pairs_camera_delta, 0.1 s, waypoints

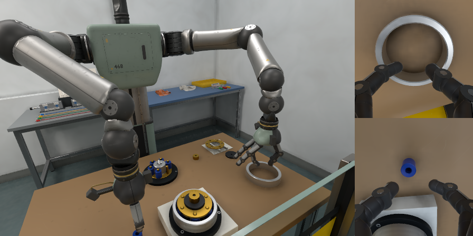R -111 269 487, 7 93 37, -43 -30 85, 39, tips 0 -29 145, 23 98 133, 0 27 146, -23 98 133. L 333 170 693, 6 94 34, 100 -4 -8, 29, tips 0 24 145, 23 -102 129, 0 -23 147, -23 -102 129. Base. Camera 494, -6 -93 -36

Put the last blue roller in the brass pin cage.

R: position x=+2 y=+21 z=-1 rotation rx=-0.4 ry=-0.4 rz=-0.1 grip=+1 thumb thumb_x=+0 thumb_y=+0 thumb_z=+0 index index_x=+0 index_y=+4 index_z=-4 middle middle_x=+0 middle_y=+0 middle_z=+0 ring ring_x=+0 ring_y=+4 ring_z=-4 | L: position x=+0 y=+1 z=+0 rotation rx=+0.2 ry=+0.0 rz=+0.1 grip=-1 thumb thumb_x=+0 thumb_y=+0 thumb_z=+0 index index_x=+0 index_y=+0 index_z=+0 middle middle_x=+0 middle_y=+0 middle_z=+0 ring ring_x=+0 ring_y=+0 ring_z=+0 | base forward=+1 left=+0 turn_left=+0.0
